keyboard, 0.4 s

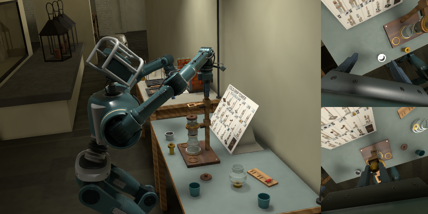R 200 551 1635, -1 100 0, 5 0 -100, 24. L 56 628 1884, 22 97 -12, -48 0 -88, 92. Base. Camera 897, -2 35 94, 100 7 0

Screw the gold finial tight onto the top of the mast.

R> f1 e45 x24
